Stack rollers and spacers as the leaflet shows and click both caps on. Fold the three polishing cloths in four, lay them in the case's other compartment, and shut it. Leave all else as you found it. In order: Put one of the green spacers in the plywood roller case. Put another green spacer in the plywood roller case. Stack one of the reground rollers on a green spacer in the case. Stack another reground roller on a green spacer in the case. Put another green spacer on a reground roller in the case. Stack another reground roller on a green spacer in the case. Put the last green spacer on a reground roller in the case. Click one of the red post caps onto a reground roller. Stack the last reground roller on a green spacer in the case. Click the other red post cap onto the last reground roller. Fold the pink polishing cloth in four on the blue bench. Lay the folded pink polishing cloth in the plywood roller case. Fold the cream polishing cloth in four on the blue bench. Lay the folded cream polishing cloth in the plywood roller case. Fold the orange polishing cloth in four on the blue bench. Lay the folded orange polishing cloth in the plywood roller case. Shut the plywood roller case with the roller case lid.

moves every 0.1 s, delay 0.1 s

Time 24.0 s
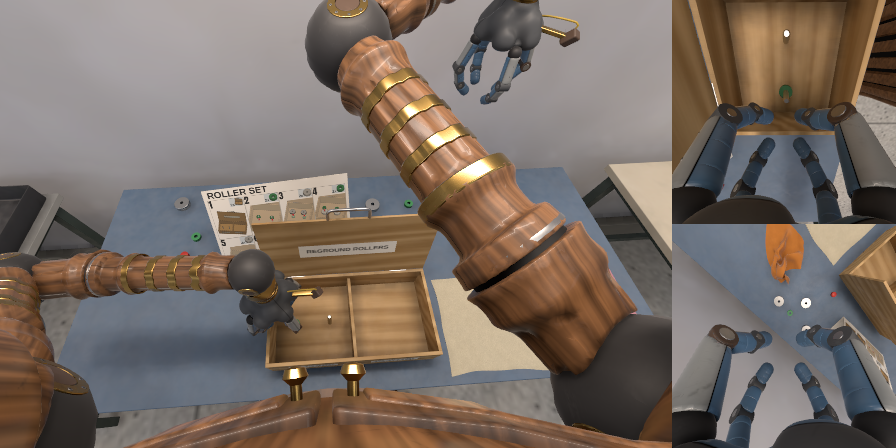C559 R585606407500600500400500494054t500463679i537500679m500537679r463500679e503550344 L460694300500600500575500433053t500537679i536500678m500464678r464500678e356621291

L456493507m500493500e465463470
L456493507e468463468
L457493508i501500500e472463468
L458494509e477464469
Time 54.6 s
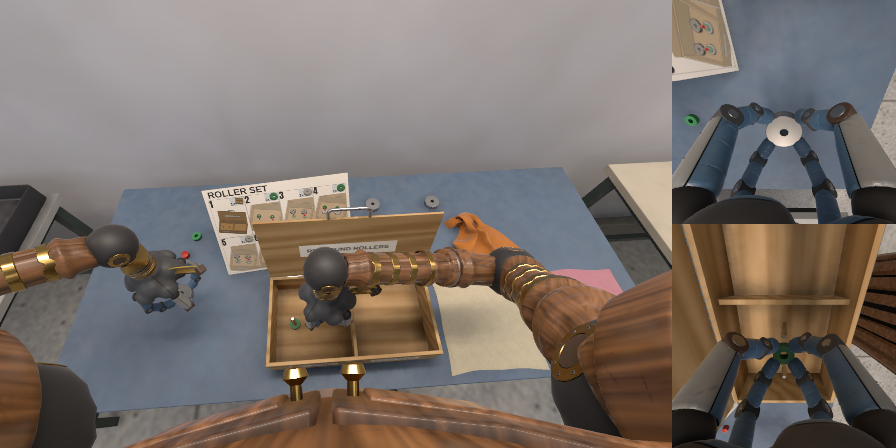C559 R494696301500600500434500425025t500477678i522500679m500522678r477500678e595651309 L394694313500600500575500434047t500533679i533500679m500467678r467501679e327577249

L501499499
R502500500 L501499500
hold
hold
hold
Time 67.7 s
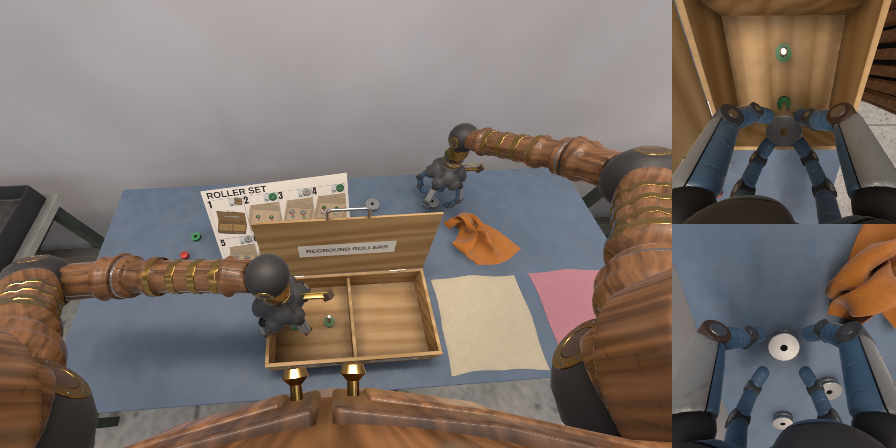C559 R591720411500600500434500425076t500453679i548500679m500548679r452500679e628597327 L467699299500600500574500433047t500534679i534500679m500467678r467501679e364629294

R498510499e491507505 L500510499
R498507499 L499507499
R499503499 L499503499
hold
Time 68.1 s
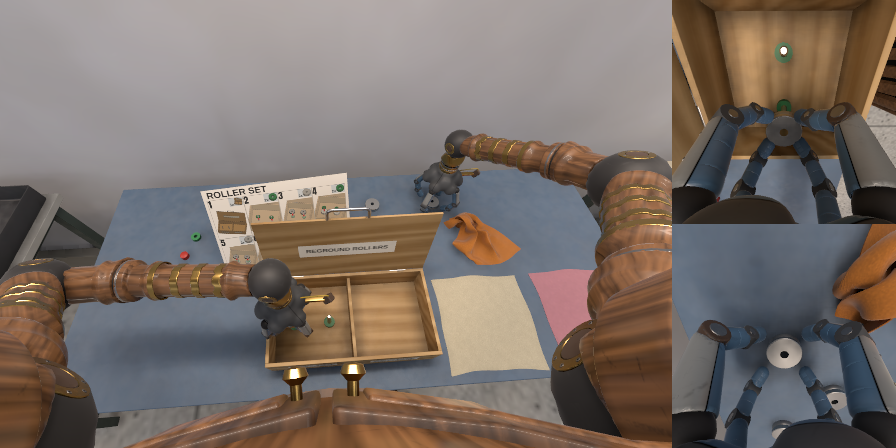C559 R591726411500600500434500425076t500453679i548500679m500548679r452500679e626600328 L467704299500600500575500433047t500533678i534500679m500467679r467501679e364630293

hold
hold
L499500499
L499501499
L500502499
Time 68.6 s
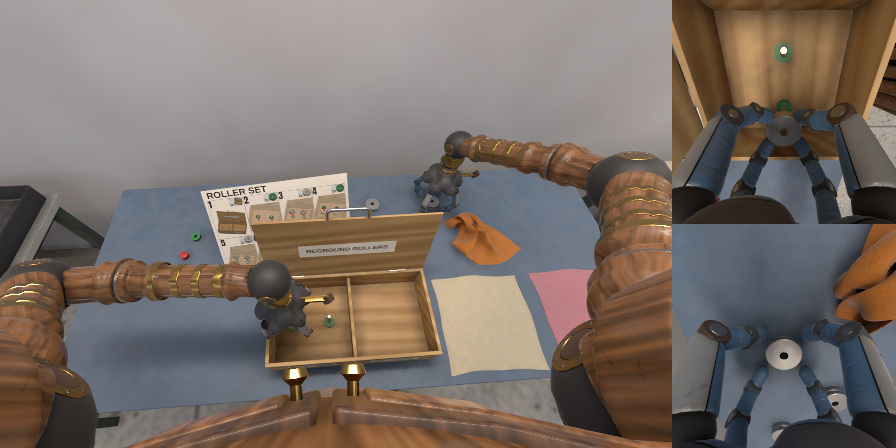C559 R591726411500600500434500425076t500453679i548500679m500548679r452500679e626600328 L467704299500600500575500433047t500533678i534500679m500467679r467501679e364630293

L500502499
L499502499
L499502499
L499502499
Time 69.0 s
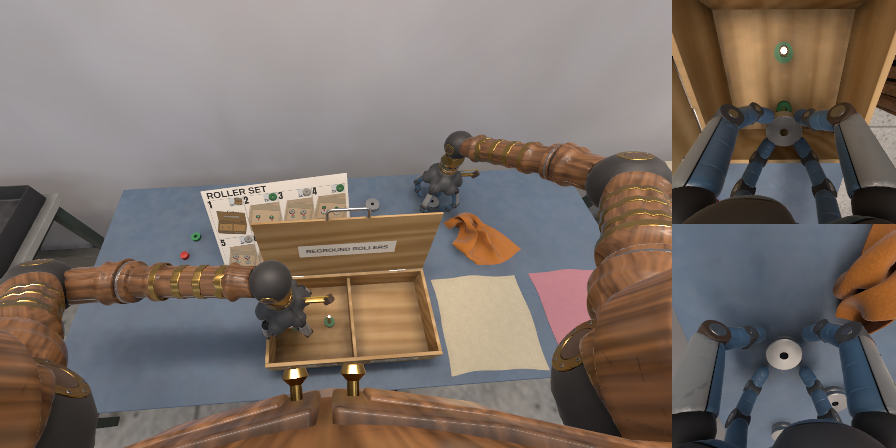C559 R591726411500600500434500425076t500453679i548500679m500548679r452500679e626600328 L467706299500600500575500433047t500533678i534500679m500467679r467501679e364630293

L500502499
L499502499
L499503499e499503496
L499502499e499503496
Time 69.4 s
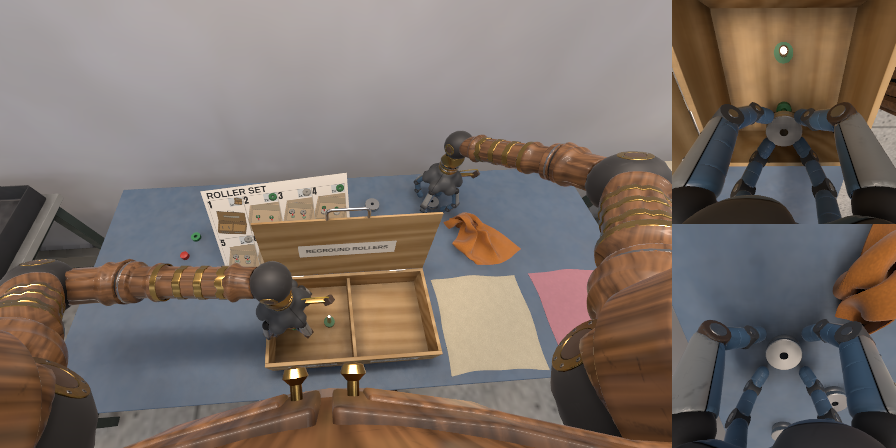C559 R591726411500600500434500425076t500453679i548500679m500548679r452500679e626600328 L467707299500600500575500433047t500533678i534500679m500467679r467501679e364630293

L499502499e500501499
L499502499e500500500
L499502499
L499502499
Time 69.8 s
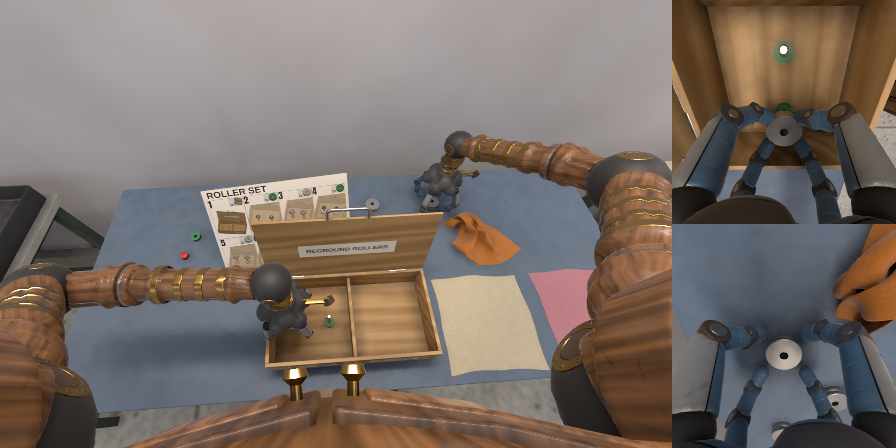C559 R591726411500600500434500425076t500453679i548500679m500548679r452500679e626600328 L467709299500600500575500433047t500534678i534500679m500467679r467501679e364631292

L499502499
L499502499
L499502499
L499502499500499499500
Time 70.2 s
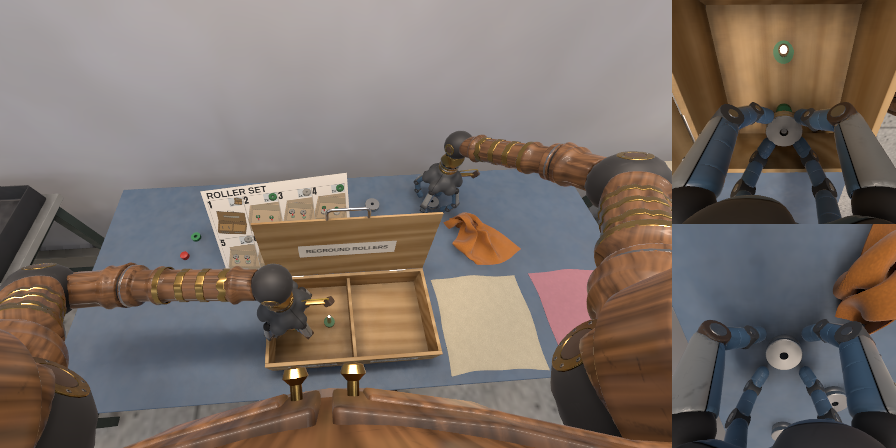C559 R591726411500600500434500425076t500453679i548500679m500548679r452500679e626600328 L467710299500600500575500433047t500534678i534500679m500467679r467501679e364631292

L499502499
L499502499
L499502499
L500502499
